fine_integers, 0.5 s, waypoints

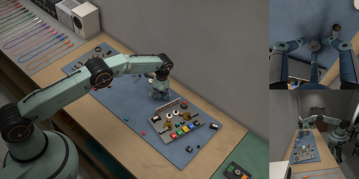R -194 -678 887, 0 -1 -100, -28 -96 1, 42, tips 0 -29 147, 25 15 147, -25 15 146. Base. Camera -745 112 2085, 43 -47 -77, -72 -70 2
-19405,-67808,88671,31023,-4394,76,4180,0,-2873,14667,2528,1481,14673,-2467,1459,14650,0,0,0

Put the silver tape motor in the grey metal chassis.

-19402,-67827,88643,31020,-4387,75,2991,0,-2158,14667,1883,1096,14677,-1952,1124,14653,-16,0,0
